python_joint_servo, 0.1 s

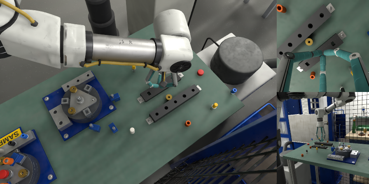R joints 85 58 -105 95 -95 71 45, 491 -282 79, -1 0 -100, -99 10 1, 4, tips 0 -8 200, 7 5 200, -7 4 200. Torso joints 482. Base. Camera 593 -598 742, -21 35 -91, 86 51 -1
arm.servo_j([1.475, 1.010, -1.826, 1.664, -1.662, 1.247, 0.779])
arm.gripper.move(0.004)
arm.move_thumb(0.000, -0.008, 0.200)
arm.move_index(0.007, 0.005, 0.200)
arm.move_middle(-0.007, 0.004, 0.200)
torso.move(0.482)
base.move(0.000, 0.000, 0.000)

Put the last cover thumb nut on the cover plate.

arm.servo_j([1.464, 0.882, -1.825, 1.519, -1.631, 1.231, 0.346])
arm.gripper.move(0.005)
arm.move_index(0.008, 0.005, 0.199)
